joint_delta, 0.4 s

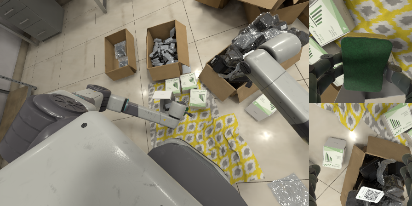R joints 71 8 -68 81 41 -92 -28, 658 11 431, 0 0 -100, 0 100 0, 126, tips 0 -75 146, 12 74 147, -12 74 147. L joints 34 46 -77 101 1 -65 77, 416 254 233, 20 18 -96, -98 4 -19, 53, tips 0 40 145, 12 -31 146, -12 -31 147. Torso joints 18. Camera 309 51 1086, 3 41 -91, 57 -76 -32

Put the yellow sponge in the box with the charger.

R500499500498500501499500 L428602454535333564541485t500497500i500503499m500503500
